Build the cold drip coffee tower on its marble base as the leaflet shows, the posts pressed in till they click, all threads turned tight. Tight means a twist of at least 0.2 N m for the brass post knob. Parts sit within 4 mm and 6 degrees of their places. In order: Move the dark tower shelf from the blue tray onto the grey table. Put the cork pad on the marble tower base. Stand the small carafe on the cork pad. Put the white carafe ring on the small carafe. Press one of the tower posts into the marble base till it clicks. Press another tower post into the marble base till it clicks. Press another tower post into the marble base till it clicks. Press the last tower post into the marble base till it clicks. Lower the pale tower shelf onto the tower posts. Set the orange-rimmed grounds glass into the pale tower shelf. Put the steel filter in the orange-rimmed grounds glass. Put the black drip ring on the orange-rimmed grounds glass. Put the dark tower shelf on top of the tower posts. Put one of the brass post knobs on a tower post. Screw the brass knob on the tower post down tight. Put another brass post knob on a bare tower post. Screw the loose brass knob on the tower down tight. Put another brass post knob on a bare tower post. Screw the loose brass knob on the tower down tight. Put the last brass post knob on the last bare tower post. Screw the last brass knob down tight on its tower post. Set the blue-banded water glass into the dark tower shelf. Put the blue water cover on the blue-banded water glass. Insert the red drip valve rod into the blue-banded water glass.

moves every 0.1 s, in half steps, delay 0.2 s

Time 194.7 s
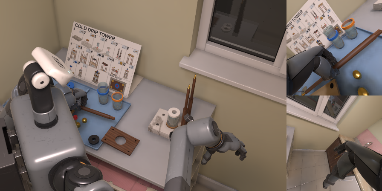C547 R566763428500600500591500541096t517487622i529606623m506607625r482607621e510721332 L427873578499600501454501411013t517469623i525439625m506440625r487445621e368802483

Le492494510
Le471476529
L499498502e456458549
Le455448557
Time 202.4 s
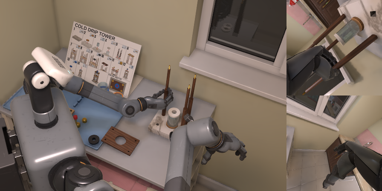C547 R566763428500600500591500541096t517487622i529606623m506607625r482607621e510721332 L532838569546499589412491546013t516469623i525439625m506440625r487445621e414789539

hold
hold
hold
hold
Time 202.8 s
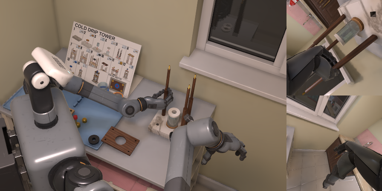C547 R566763428500600500591500541096t517487622i529606623m506607625r482607621e510721332 L532838569547499588412491546013t516469623i525439625m506440625r487445621e413789540

L500500500
L500504500
L500510500
L498518499
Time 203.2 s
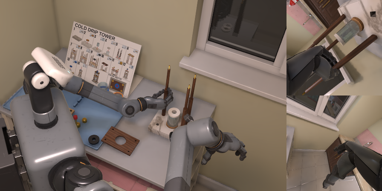C547 R566763428500600500591500541096t517487622i529606623m506607625r482607621e510721332 L532838569547499589412491546013t516469623i525439625m506440625r487445621e414789539

L498526499t505463483m500516492
L498528499
L497526501
L500518500t509462482m500515492r500504499
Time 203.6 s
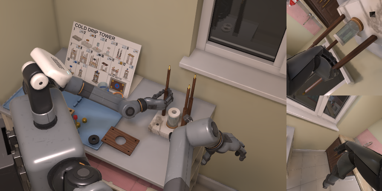C547 R565762427500600501591500541096t517487622i529606623m506607625r482607621e510721332 L532839569546498589412492546013t513470623i525440624m506440625r487445621e415789539

L498510499t508460481i498521491m500513494r500505498
L497502501
L500494500
L500490500
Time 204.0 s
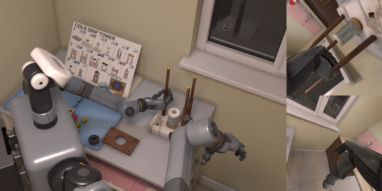C547 R566763428500600500591500541096t517487622i529606623m506607625r482607621e510721332 L532839569546499589412491546013t514470623i525440625m506440625r487446621e414789539

hold
hold
hold
L499498497500500500500
hold
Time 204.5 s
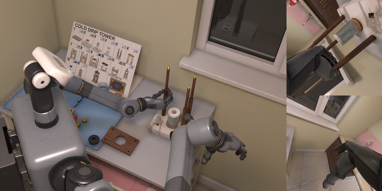C547 R566763428500600500591500541096t517487622i529606623m506607625r482607621e510721332 L532839569546500589412491546013t515470623i525439625m506440625r487446621e413789539

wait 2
Lt503473490i499515494m500509496r500503499
Lt501493498i500504499m500502499r500501500
Lt500501500i500499500m500499500r500499500
Lt500501500i500498500m500499500r500498500
Lt500501500i500498500m500498500r500498500
Lt500501500i500498500m500497500r500497500
Lt500505500i501494500m500493500r499491500
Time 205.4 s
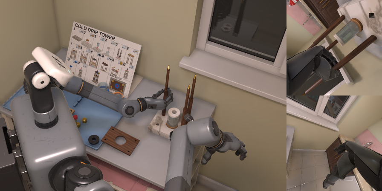C547 R566763428500600500591500541096t517487622i529606623m506607625r482607621e510721332 L532838569546500589412491546018t515473624i525437625m506439625r487445621e413789539

Lt501505500r499491500
Lt501503500r499490500
Lt501499500i500499500m500498499
L497500497t501498500
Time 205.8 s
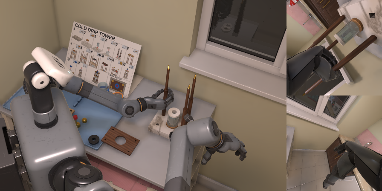C547 R566763428500600500591500541096t517487622i529606623m506607625r482607621e510721332 L532838569547500589412491546028t515477624i525432625m506432625r486436621e413789539

L493496486501500498500
L488494476
L486496471
L485500474500498500500
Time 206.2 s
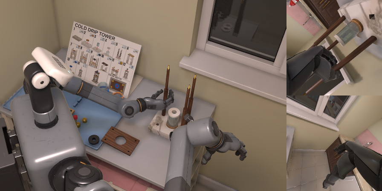C547 R566763428500600500591500541096t517487622i529606623m506607625r482607621e510721332 L531838566547499588412491546027t516475624i525432625m506431624r485431621e411789539

L491500485
hold
hold
hold
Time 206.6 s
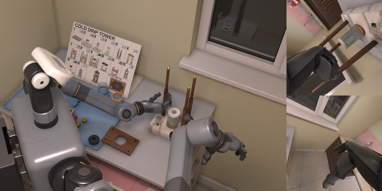C547 R566763428500600500591500541096t517487622i529606623m506607625r482607621e510721332 L528838562546499589412491546027t517475624i525432625m506431624r485431621e409790538

Lt500502501i500497501
Lt500511502i501486502m500492502r501506497
Lt500524501i503473501m500479502r502522482
Lt500532498i503471499m500468501r502529461
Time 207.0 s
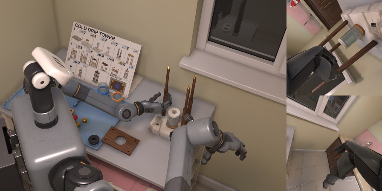C547 R566763428500600500591500541096t517487622i529606623m506607625r482607621e510721332 L529838562546499589412491546029t516476624i526430625m506431624r485432621e409790538

Lt500527496i502476496m500470498r501520454
Lm500481498r500507465
Lr500501486
Lr500500495
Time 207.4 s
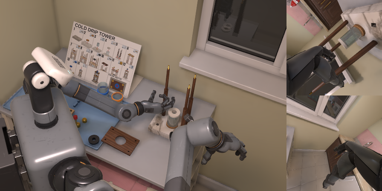C547 R566763428500600500591500541096t517487622i529606623m506607625r482607621e510721332 L529838562546499589412491546096t516510622i529398625m506395625r487460573e409790538

Lr500499497
L500498500t500491502i500501500m500502500
L494494500497498501500t500485502i499506500m500508500
L485486500496494500500t500483502i499510500m500512500
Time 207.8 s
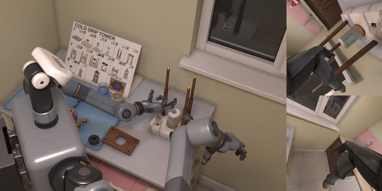C547 R566763428500600500591500541096t517487622i529606623m506607625r482607621e510721332 L529838562546499589412491546096t516512622i529398625m506393625r487460567e409790538

L471472501492488499500t500487500m500512500
L460460503487482499500t500489500i499508499m500512500
L448450500483476500500t500487500i499509500m500512500
L441442502478472500500t500484500i499510500m500512500e451486499
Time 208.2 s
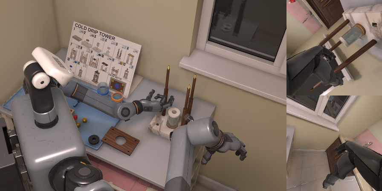C547 R566763428500600500591500541096t517487622i529606623m506607625r482607621e510721332 L524833563540504592409493540070t516494624i528409625m506406625r487459566e403789538

L436436502478472500500t500487500i499511500m500512500
L436436502478472500500t500490500i499510500m500512500
L436438504478470500500t500493500i499512500m500512500
L438438505479470498500t500498500m500511500
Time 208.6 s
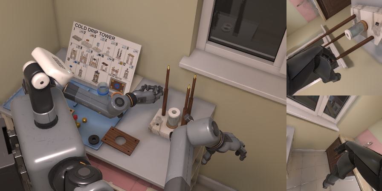C547 R566763428500600500591500541096t517487622i529606623m506607625r482607621e510721332 L511821563522519596403498523040t516478624i526421625m506421625r487459566e392785538

L438438505479470498500t500498500i499507500m500506500
L436442504478470500500t501498499i500503499m500502499e475478503
L434454503478470500500t501489497i499506498m500504498r500500498e474480500
L429470504478470500500t500499499i500503499m500502499r500501500
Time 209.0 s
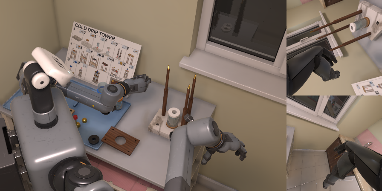C547 R566763428500600500591500541096t517487622i529606623m506607625r482607621e510721332 L494807564499537593400501499024t517473624i525432625m506433625r487459566e385780538

L425492508478470500500t500494499i500505499m500504499r500500499
L421512509477470499500t501492498i500506499m500506499r500500497
L417528507476472496500r500500497
L416538509476472496500t500507502i500496502m500497502r500500502
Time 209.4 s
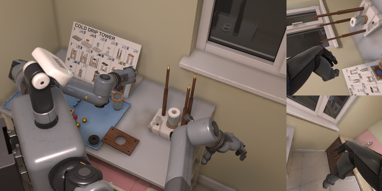C547 R566763428500600500591500541096t517487622i529606623m506607625r482607621e510721332 L478805564481552583403499478012t517466622i525438623m506437623r487460565e376778534

L415540508477472499500i501493502m500494502e446494457
L415540508477472499500e448492453
L415540508476472496500e448494447
L415542508476474496500
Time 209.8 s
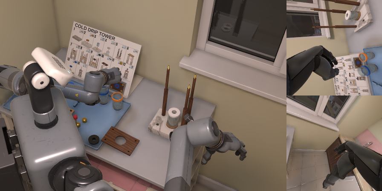C547 R566763428500600500591500541096t517487622i529606623m506607625r482607621e510721332 L459814565467567566409495459021t517472624i525434625m506434625r487460566e363777524

L415542508477476497500
L412542509478476495500
L409544510476474495500
L407544510476476495500e464480440
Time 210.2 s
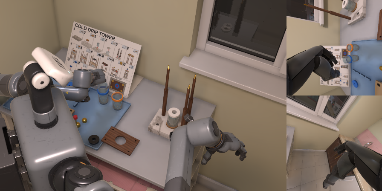C547 R566763428500600500591500541096t517487622i529606623m506607625r482607621e510721332 L442822566459578548417490446023t517473624i525433625m506433625r487460567e353775510

L407544510477476493500e472492432
L407544510477476493500e487526415
L407546510479476494500e505548409
L410550509480478492500e518554414
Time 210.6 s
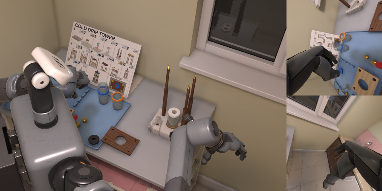C547 R566763428500600500591500541096t517487622i529606623m506607625r482607621e510721332 L421832568457587525427483433023t517473624i525433625m506433625r487460567e347775494

L413554506480480490500e519540432
L415558506483480489500e519530447
L417562507486480488500e519526458
L419566508488480487500e511514472
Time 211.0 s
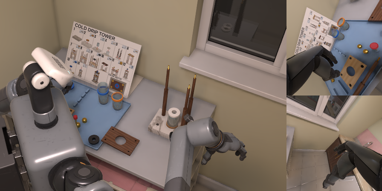C547 R566763428500600500591500541096t517487622i529606623m506607625r482607621e510721332 L402844569461592504437477425023t517473624i525433625m506433625r487460567e350784479

L420566506488480487500e503502488
L420564506488482487500e498498499
L420564506488482487500
L422562507490482487500
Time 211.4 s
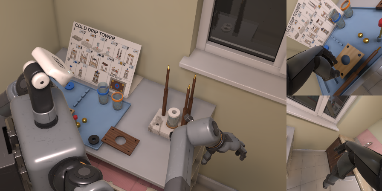C547 R566763428500600500591500541096t517487622i529606623m506607625r482607621e510721332 L382860570473595488448475418023t517473624i525433625m506433625r487460567e352786476

L431558506492484488500
L444546505493486491500
L460532503494490493500
L476518501497494497500
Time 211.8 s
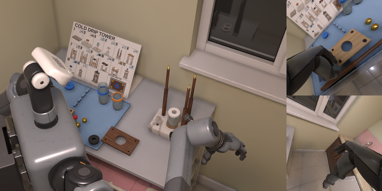C547 R566763428500600500591500541096t517487622i529606623m506607625r482607621e510721332 L368872571483596479455473415023t517473624i525433625m506433625r487460567e352786479

L489510500499498497500
L498502499
hold
hold
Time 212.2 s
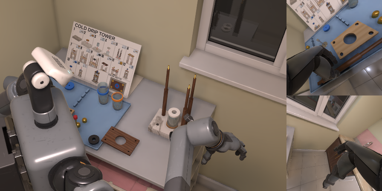C547 R566763428500600500591500541096t517487622i529606623m506607625r482607621e510721332 L364875571487596476457473414023t517473624i525433625m506433625r487460567e352787481

L500502494
L500504489498498499500
L499504491
hold
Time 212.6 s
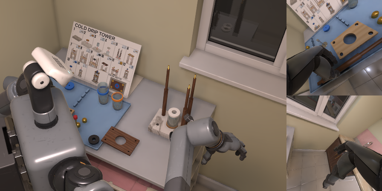C547 R566763428500600500591500541096t517487622i529606623m506607625r482607621e510721332 L364876570487596476458472414023t517473624i525433625m506433625r487460567e352787480

hold
L500500500
hold
L500504500
L501508498
L503512499
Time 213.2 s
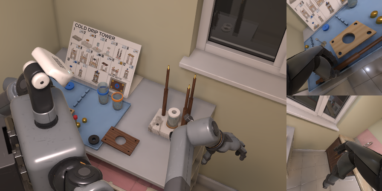C547 R566763428500600500591500541096t517487622i529606623m506607625r482607621e510721332 L364876569487596475458472414023t517473624i525433625m506433625r487460567e352787480

L502512501
L501510503
L500510500
L500510500
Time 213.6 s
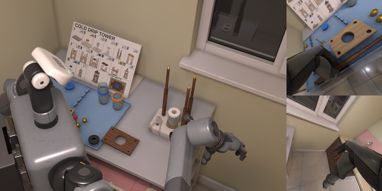C547 R566763428500600500591500541096t517487622i529606623m506607625r482607621e510721332 L364878569487596475458472414023t517473624i525433625m506433625r487460567e353788481

L500508500
L500502500
hold
hold
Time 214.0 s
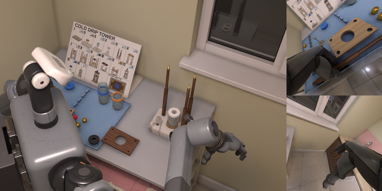C547 R566763428500600500591500541096t517487622i529606623m506607625r482607621e510721332 L364880569487596475458472414023t517473624i525433625m506433625r487460567e354789481

Lt500496500i500504500m500503500
Lt500494500i499506500m500505500
Lt500494500i499506500m500505500
Lt500494500i499507500m500505500
Lt500500499i500502500m500505500
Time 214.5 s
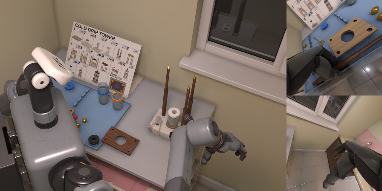C547 R566763428500600500591500541096t517487622i529606623m506607625r482607621e510721332 L364880569487596475458472414014t517469624i525438625m506437625r487460567e354789481

Lt500496499i500503499m500501499
Lt500493498m500501499r500500497
Li500503499
Lm500502499r500500497
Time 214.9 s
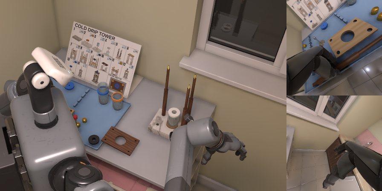C547 R566763428500600500591500541096t517487622i529606623m506607625r482607621e510721332 L364880569487596475458472414012t517469624i525440625m506440625r487460567e354789481

L502502505500502500500i500504499r500500497
L506502511500504500500t501495499
L507500514
L507500514500504500500m500501500r500499498
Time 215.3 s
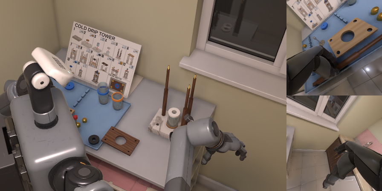C547 R566763428500600500591500541096t517487622i529606623m506607625r482607621e510721332 L365880570487596476457472414010t516467624i525440625m506440624r487459563e354789482

hold
hold
hold
L500500500
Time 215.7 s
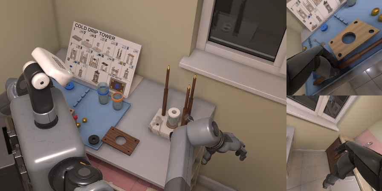C547 R566763428500600500591500541096t517487622i529606623m506607625r482607621e510721332 L366879572486596476456472415007t517466624i524442624m506441624r487458560e354789484

hold
Lt501495499m500501500
hold
L500500500
Lt500496499
hold
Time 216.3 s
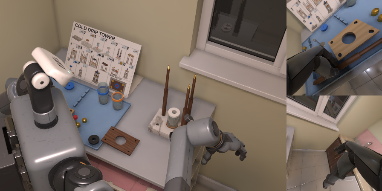C547 R566763428500600500591500541096t517487622i529606623m506607625r482607621e510721332 L365879572486596476456472415006t517465623i524442624m506441624r487458560e354788484

Lt500496499i500502499m500502499
Lt500497499m500501499
Lt500499500i500501500m500501500
Lt500501500i500498500m500499500
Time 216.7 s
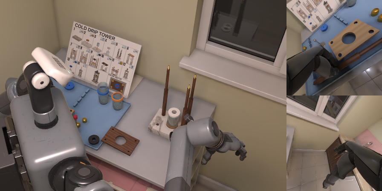C547 R566763428500600500591500541096t517487622i529606623m506607625r482607621e510721332 L366879572486596476455472415005t517464623i524443624m506441624r487458560e354788484

Lt500502500i500497500m500498500
Lt500502500i500496500m500497500
Lt500503500m500496500
Lt500507500i501493500m500494500r500500501
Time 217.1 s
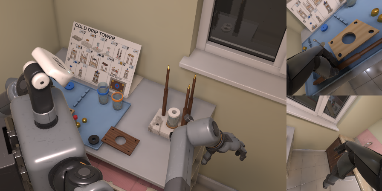C547 R566763428500600500591500541096t517487622i529606623m506607625r482607621e510721332 L366879572486596476455472415009t517466623i525441624m506440624r487458560e354788484

Lt500507500r500501504
Lt500506500i500496501r500501505
Lt500502500i500498501m500499501
L500500500503500499500r500500503
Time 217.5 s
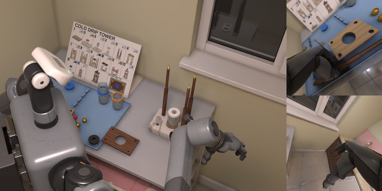C547 R566763428500600500591500541096t517487622i529606623m506607625r482607621e510721332 L366879572486596476455472415023t517474623i525434625m506434624r487460564e354788484

L499502497511502494500t500499500
L498504495520504489500
L495502491523504486500
L494502493522502488500
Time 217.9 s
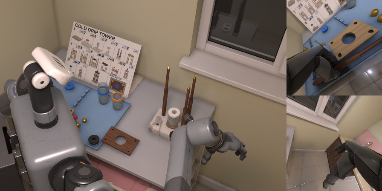C547 R566763428500600500591500541096t517487622i529606623m506607625r482607621e510721332 L366880572490598484453481414023t517473623i525434625m506434625r487459566e354789480

L495506496
L500510500503500497500
L500510500
L500508500
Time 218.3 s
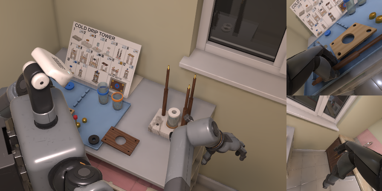C547 R566763428500600500591500541096t517487622i529606623m506607625r482607621e510721332 L365881571496600494451493413022t517472623i525433625m506434625r487459566e354789476

hold
hold
hold
hold
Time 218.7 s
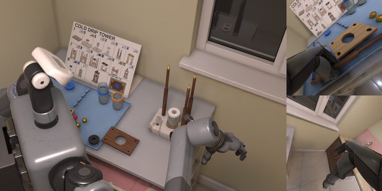C547 R566763428500600500591500541096t517487622i529606623m506607625r482607621e510721332 L365882571496600494451493413021t517472623i525434625m506434625r487459566e354789477

hold
Lt500499501i500503500m500503500
Lt500496500i499506500m500506500
hold
Li499506500m500506500
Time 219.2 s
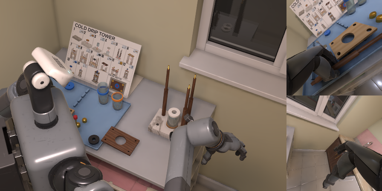C547 R566763428500600500591500541096t517487622i529606623m506607625r482607621e510721332 L365882571496600494451493413020t517472624i525435625m506435625r487459566e354789477

Lt501486496i499507498m500506497r500500499
Lt503471489i499513494m500512493r500500497
Lt506459480i498520491m500518489
L500500500r500500497
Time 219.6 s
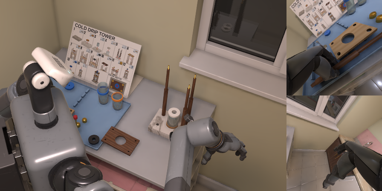C547 R566763428500600500591500541096t517487622i529606623m506607625r482607621e510721332 L365882571496600494451493413014t516470623i525439625m506439625r487459565e354789477

L500494500r500500497
L500480500t506462481
L500464500m500519490r500500497
L498444499
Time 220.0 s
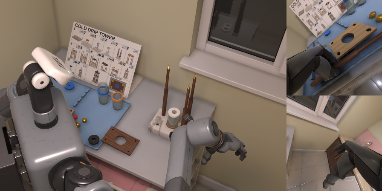C547 R566763428500600500591500541096t517487622i529606623m506607625r482607621e510721332 L365881571496600493451492413013t516468623i525438625m506439624r487459562e354788476

L501428498i498521491r500500497e489482474
L509420499500496500500e501496466
L518422499500490500500e505498467
L533428498500484500500r500499498e508502471
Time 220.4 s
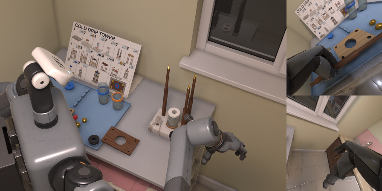C547 R566763428500600500591500541096t517487622i529606623m506607625r482607621e510721332 L365868571496600494452493413013t516468623i525438625m506439624r487459559e352785470

L548440498500478500500e515512474
L562454495500472500500e520520478
L571460495500468500500
L574462493500466500500
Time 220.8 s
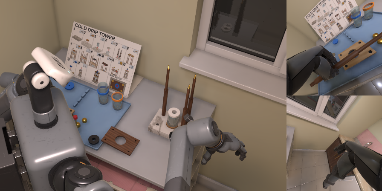C547 R566763428500600500591500541096t517487622i529606623m506607625r482607621e510721332 L374853570497600494464493407013t516468623i525438625m506439624r487458557e355787464

L573464495500466500500
L564468496500468500500
L554474496500474500500
L538482496500482500500e521518506
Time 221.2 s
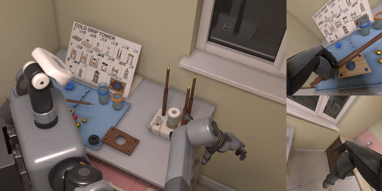C547 R566763428500600500591500541096t517487622i529606623m506607625r482607621e510721332 L390845569499600493489493401013t516468623i525438625m506439624r487458557e365797462

L525488497500490500500e503504508
L511494500500496500500e498498506
hold
hold
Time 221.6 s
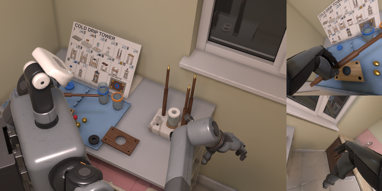C547 R566763428500600500591500541096t517487622i529606623m506607625r482607621e510721332 L398842568499600494501494400013t516468623i525438625m506439624r487458557e367799463

hold
L504500502503502499500
L510498506505506498500
L520498510510512497500
